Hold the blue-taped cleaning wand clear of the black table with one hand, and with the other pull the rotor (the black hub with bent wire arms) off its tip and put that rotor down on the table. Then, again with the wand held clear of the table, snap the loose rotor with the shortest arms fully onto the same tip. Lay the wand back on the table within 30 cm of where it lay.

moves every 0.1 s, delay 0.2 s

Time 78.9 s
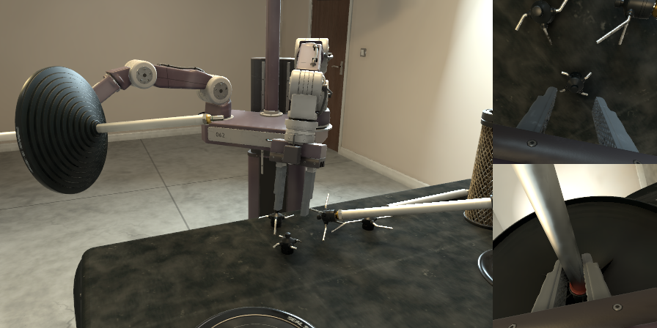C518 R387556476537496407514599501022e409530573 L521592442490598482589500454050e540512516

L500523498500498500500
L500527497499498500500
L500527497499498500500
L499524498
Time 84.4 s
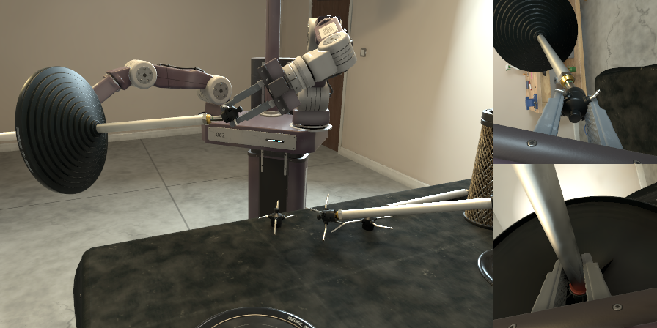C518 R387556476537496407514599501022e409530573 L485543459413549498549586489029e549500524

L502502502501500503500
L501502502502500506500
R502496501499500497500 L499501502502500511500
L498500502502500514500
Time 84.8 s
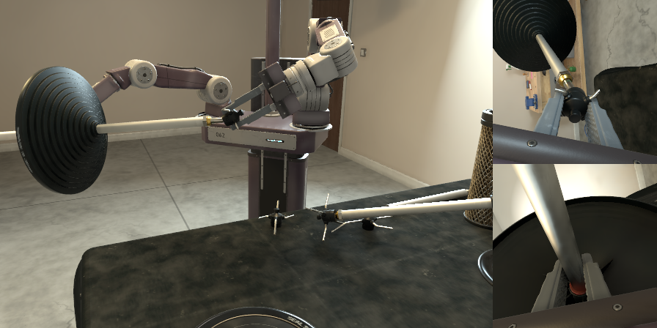C518 R387556476537497407513599502022e409530573 L486545459412547498547588490029e550501523

L497499503503500515500
R504496501 L496498503503500515500
L495496504503500514500
L494496504503500512500
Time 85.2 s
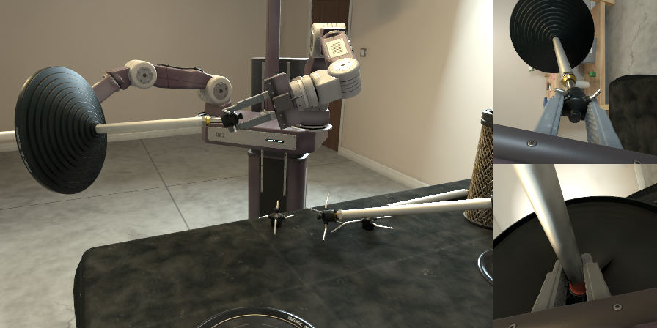C518 R387556476537497407513599502022e409530573 L485545459404529499529596494029e552505520

L495497503501501508500
L496499503500501503500
hold
hold
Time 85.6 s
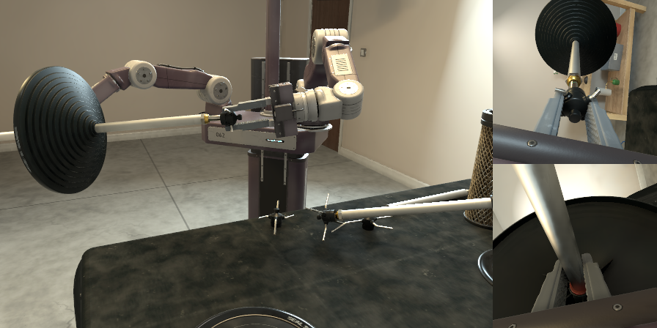C518 R386556477537496407514599501022e409530574 L484544459401514500514599497029e552508518

L500498503
L503498502
L505498501
L507498501
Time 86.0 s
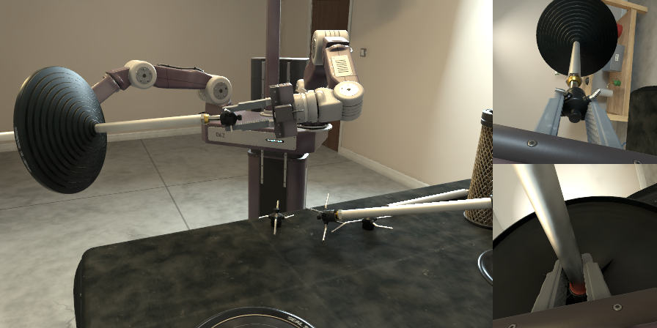C518 R387556476537496407514599501022e409530573 L484544459401515500515599497029e552508518

L507497501
L505497501
hold
hold
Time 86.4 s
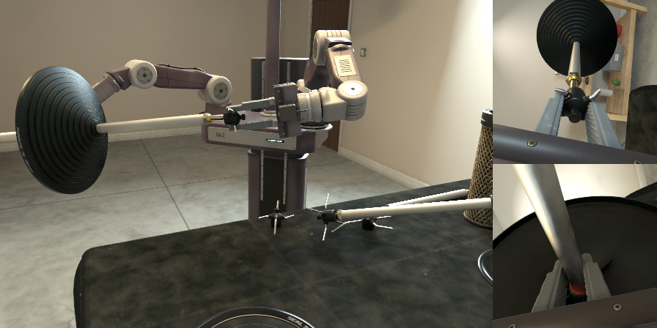C518 R388556476537496407514599501022e409530573 L486543459401515500515599497029e553508518

L501498502
L500497503
L499497504
L498498503
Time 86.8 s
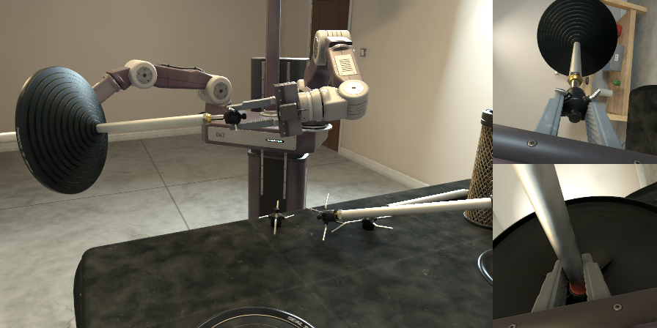C518 R388556476537496407514599501022e409530573 L486543459401515500515599497028e553507518

L497499503
L496500503
L495499503
L493499504
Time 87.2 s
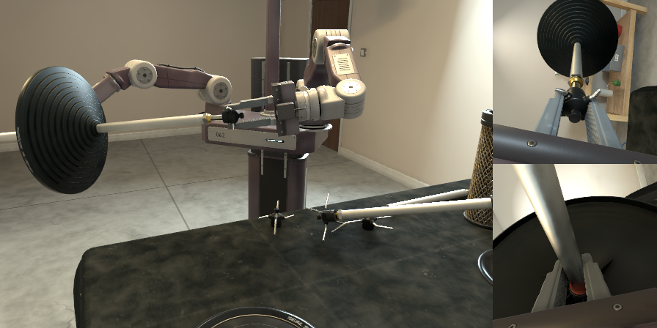C518 R387556476537496407514599501022e409530573 L485543459401515500515599497028e552507519

L493500504
hold
hold
hold
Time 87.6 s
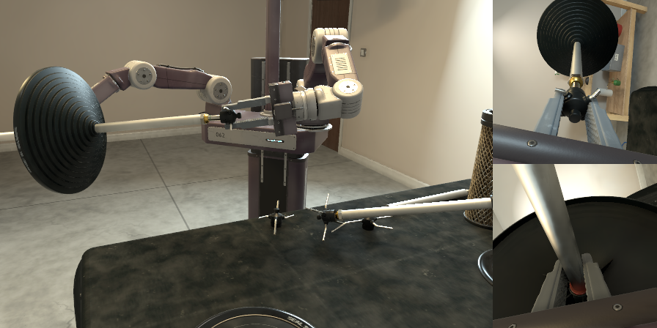C518 R386556477537496407514599501022e409531574 L484543460401515500515599497028e552507519

L500498502499500494500
L503497502498500487500
L503497502497500484500
L502497502496500483500
L502497501496500483500
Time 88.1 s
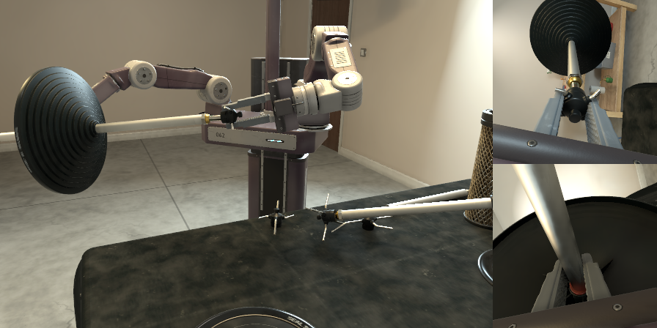C518 R387556476537496407514599501022e409530573 L485543460404527499527596495028e551503522

L502498501496500484500
L503500501498500490500
L504501501
L504503501500500503500
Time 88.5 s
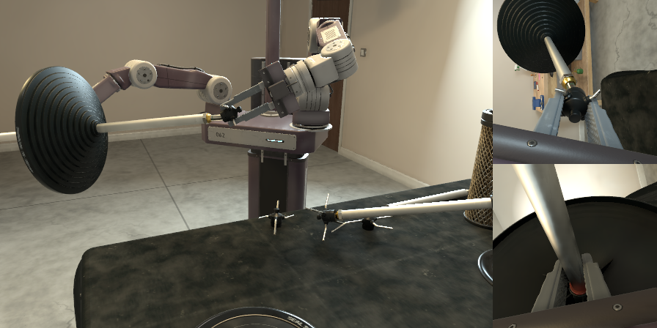C518 R388556476537496407514599501022e409530573 L484542460413548498548587490028e549499525

L503504501501500507500
L501503502502500511500
L499500502503500513500
L497499502503500515500
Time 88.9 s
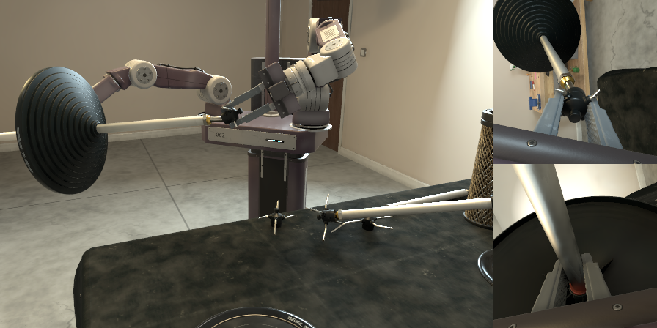C518 R388556476537497407513599502022e409530573 L485544459410544498544590491028e550501523

L497498503503500515500
L497497503503500514500
L497496502502500513500
R502497502499500498500 L499497502501500508500
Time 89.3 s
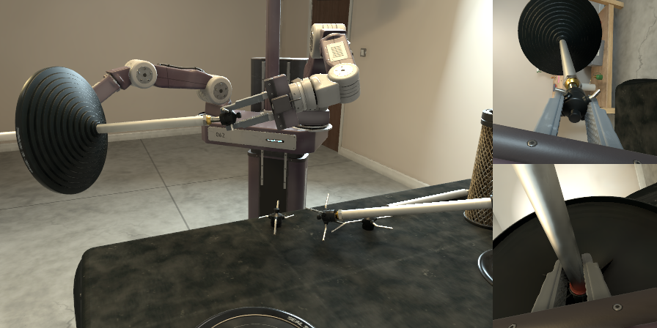C518 R388556476537496407514599502022e409530573 L483544460403524500524597495028e551505520

hold
L501498502
hold
hold
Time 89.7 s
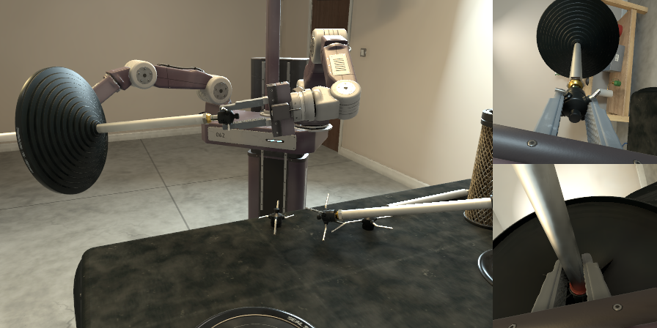C518 R388556476537496407515599501022e409530573 L483543460401515500515599497028e551507519

hold
L501499502
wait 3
L497500503
L493500504
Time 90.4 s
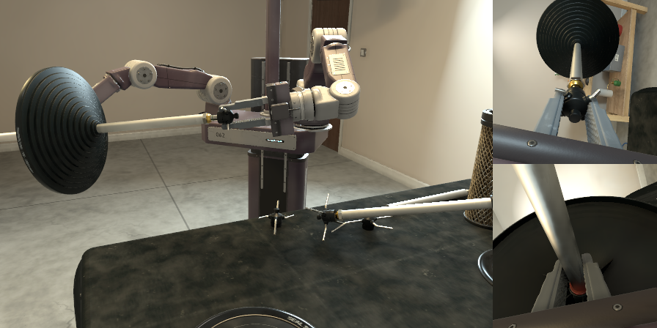C518 R388556476537496407515599501022e409530573 L482543460401515500515599497028e551506519

L491500504
L492500504
L492500504
R503496501499500499500 L492500504
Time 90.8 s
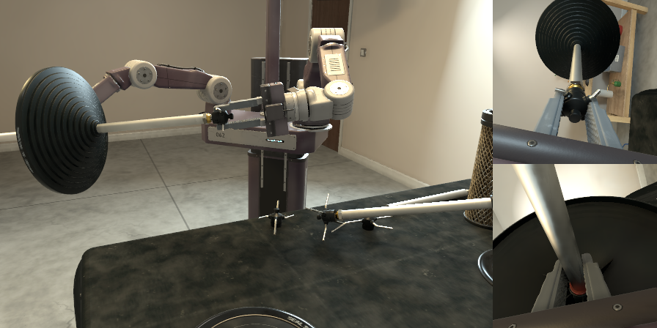C518 R387556476537496407514599501022e409530573 L479544461401515500515599497028e549506519

L490500504500500501500
L489500504
R508496499 L490500505
L491500505
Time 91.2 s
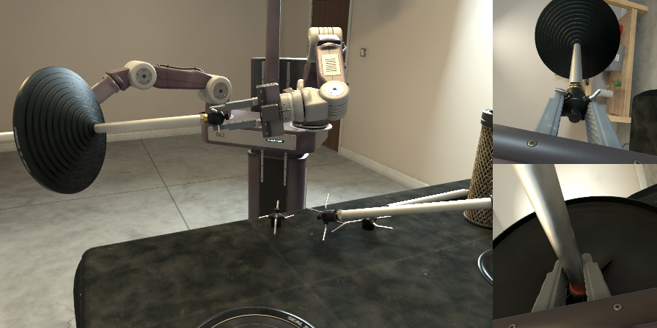C518 R386556477537496407514599501022e408531574 L476544461401515500515599497028e548506519

hold
L493499503
L497498502
L502498501
L506498501
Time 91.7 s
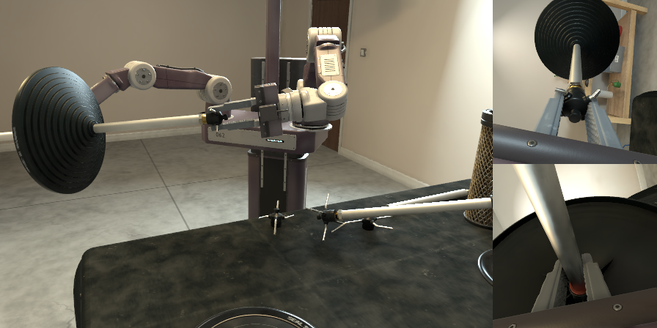C518 R385556477536496407514599501022e408531574 L476544461401515500515599497028e548506519

L507498500
L507497500
L506497500
L505497500
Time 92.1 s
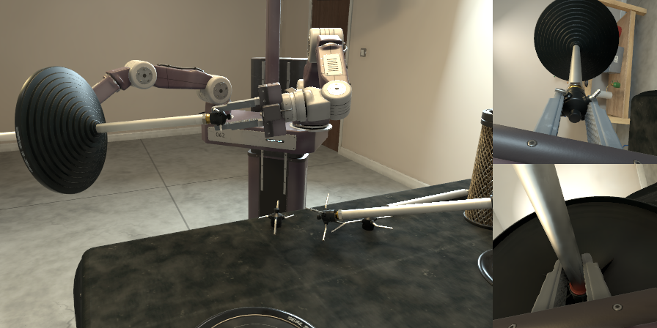C518 R388556476537496407514599501022e409530573 L479544461401515501515599497028e549506519

hold
hold
L502498501
L500499501500499501522
hold
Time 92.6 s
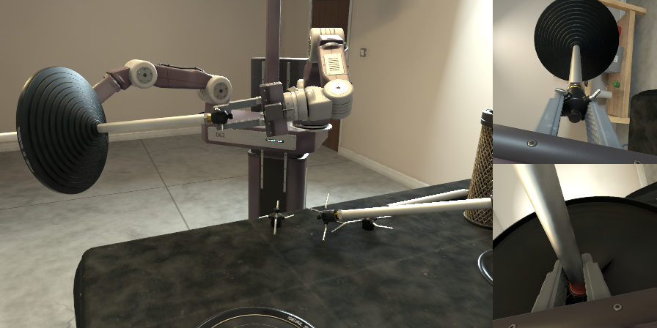C518 R388556476537496407514599501022e409530573 L479544461401515501515599497028e549506519

hold
hold
L504498502
L512497502
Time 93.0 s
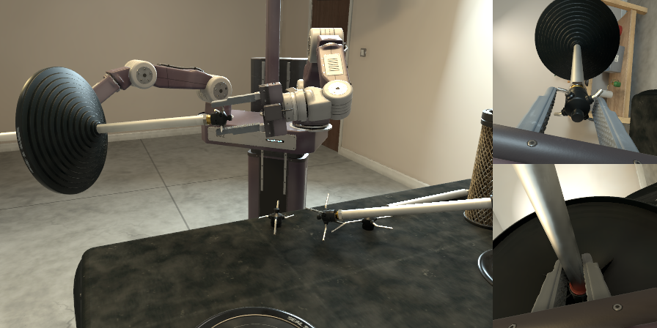C518 R388556476537496407514599501022e409530573 L479544461401515500515599497050e549506519

L521495502
L533490506
L539484512
L535477521
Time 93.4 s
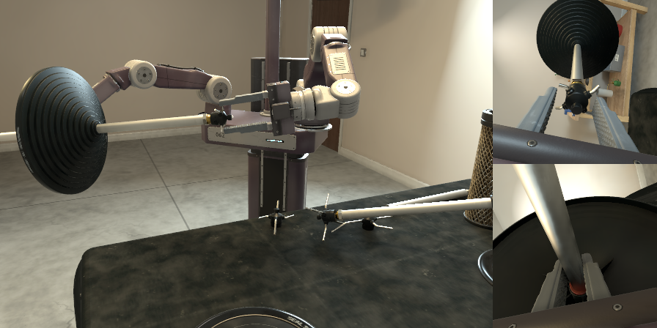C518 R387556476537496407514599501022e409530573 L486542462401515500515599497050e553504520

L526472528500501500510
R504497500 L518472530500501500500
R508497498 L514475527500501500518
R516497494500499500500 L510482520
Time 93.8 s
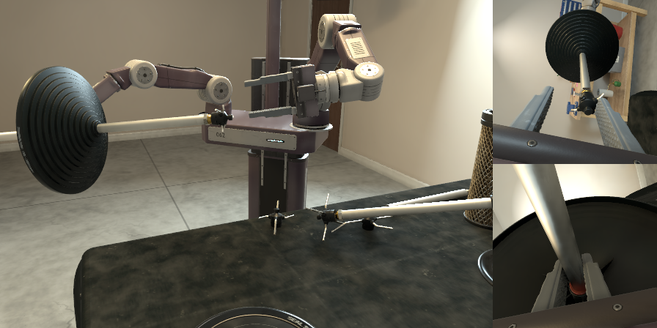C518 R388556476537496407514599501022e409530573 L498532471401515499515599497060e558495530

R524498490500498501500 L507488513500501500516
R533499485500497502500 L505494506
R539499482499497502500 L503497503500501501517
R544499480500496503500 L502499502
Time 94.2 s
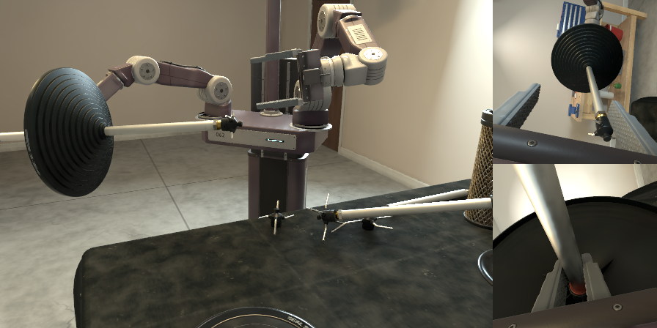C518 R396557471538498408510599502022e413526570 L501526477401515499515599497093e559491535

R546499479500496503500
R548499479500496503500 L501499502500500500500
R549500479499497503500
R549500479500496503500
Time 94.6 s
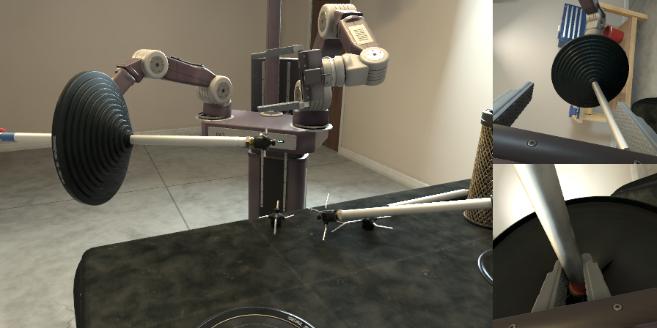C518 R415558461541502409502600503022e422520564 L501527477401514500514599497110e559491535

R548500479500496503500
R547499478500496504500
R547499478500496503500
R547499479500496503500
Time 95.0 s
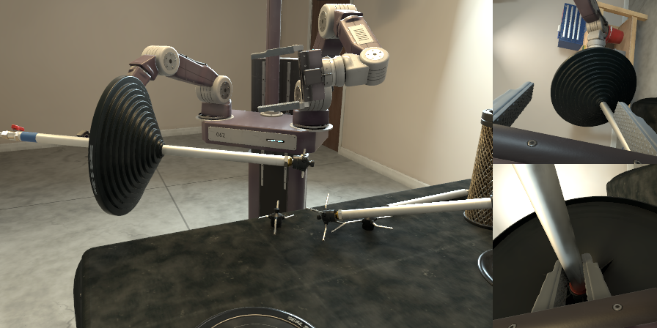C518 R435560451544507410493600504022e432518558 L501527477401514500514599497110e559491535

R547500479499497503500
R547499479499497503500
R547499479500496503500
R546499479500497503500
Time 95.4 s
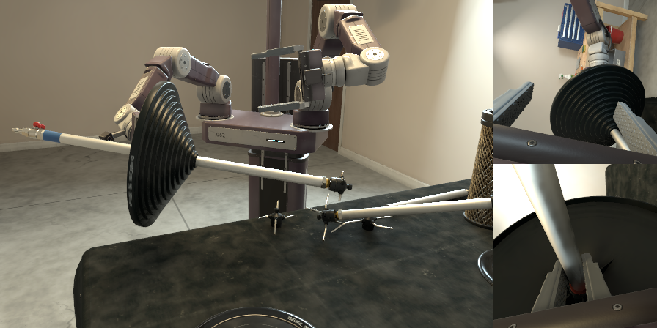C518 R455561440547511412485599505022e443520552 L501527476401514500514599497110e559491535

R544500480499497503500
R542503482499497502500
R537506484500498502500
R530511487500498502500
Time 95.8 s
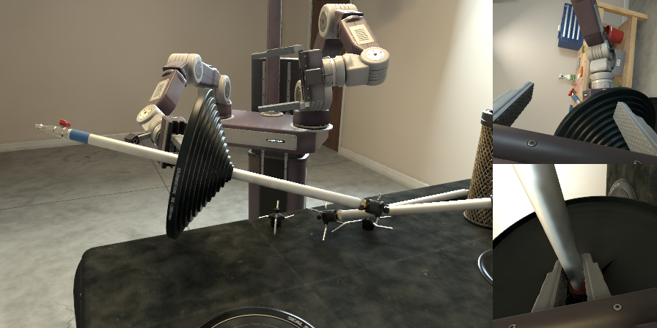C518 R474564430549516414477597505022e452526547 L501527476401514500514599497110e559491535

R523515491499498501500
R515518494499499500500
R510518497499500500500
R506515500
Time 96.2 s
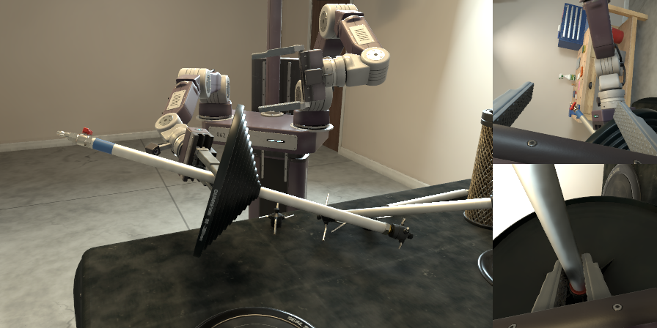C518 R485571425549519415471596505022e458537543 L501527476401514500514599497110e559491535

R503511501499500499500
R501506503
R500502503
R500499503
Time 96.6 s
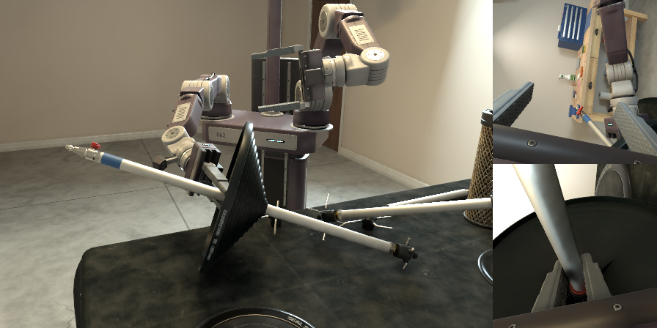C518 R487578423549520415469595504022e459544542 L501527476401514500514599497110e559491535

hold
hold
R499499503
hold
hold
